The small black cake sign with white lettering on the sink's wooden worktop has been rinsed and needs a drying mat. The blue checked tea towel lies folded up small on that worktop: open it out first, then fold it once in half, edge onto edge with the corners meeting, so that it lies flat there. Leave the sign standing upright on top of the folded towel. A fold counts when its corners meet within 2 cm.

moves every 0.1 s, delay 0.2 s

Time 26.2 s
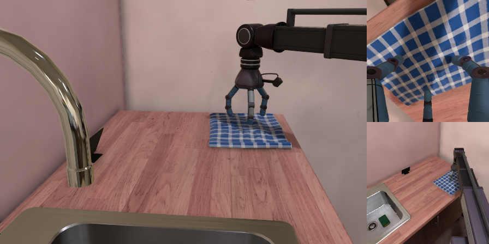C518 R550581525500600500415500447095t500444646i549528646m452527646e566519505

R503500544500455500500t500504500i489494500m511494500
R503500544500455500500t500504500i490494500m510494500
R503500543500456500500t500507500i490494500m510494500
R502500538500461500500t500512500i495497500m504498500
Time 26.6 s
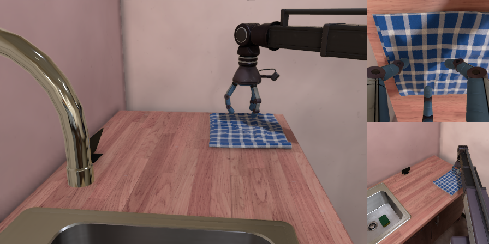C518 R552581539500600500452500412071t500451646i536521646m465520646e566519519

R501500530500469500500t500512500i496498500m504498500
R501500518501481500500t500504500i499500500m501500500
R501500508t500506498i489493497m512493497
Rt500502500i499499500m501499500
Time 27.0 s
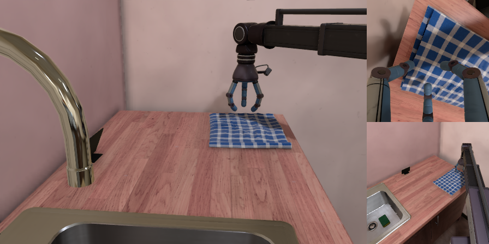C518 R552581550500600500489500401055t500463646i530518646m470517646e566519530

R500500500500499500500t500505499i495497499m505497499
Rt500514497i486492495m514492495
Rt500499501i501501501m498501501
Rt500498502i505503502m494504502
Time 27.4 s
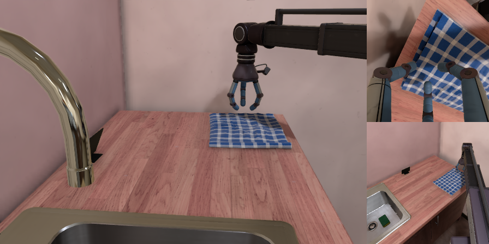C518 R552581551500600500492500400032t500473644i520511643m481511644e566519530

R500500499t500494502
R500500498
R500500497m498501500
R499500496
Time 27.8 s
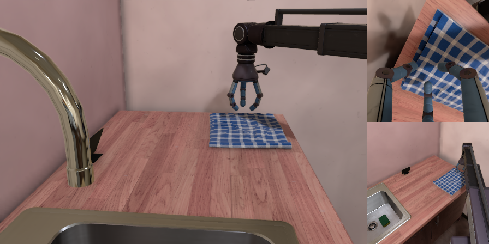C518 R552581551500600500492500400048t500467646i528516646m472516647e566519530

hold
R500500498
R500500499
hold
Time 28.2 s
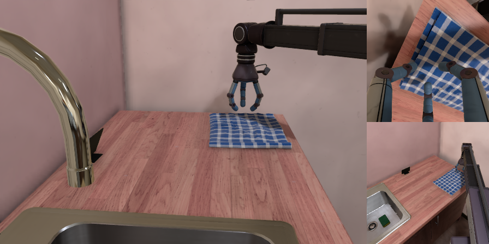C518 R552581550500600500492500400049t500467646i528516646m472516646e566519529

hold
R500502500
R500509500e499509501
R500517500e500517501
R500523500e500523501
R500522500e500522500
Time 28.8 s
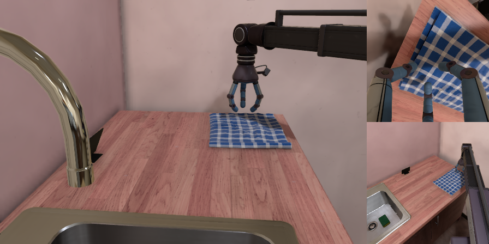C518 R552584550500600500492500400049t500467646i528516646m472516646e566521529

R500515500e500515500
hold
hold
hold
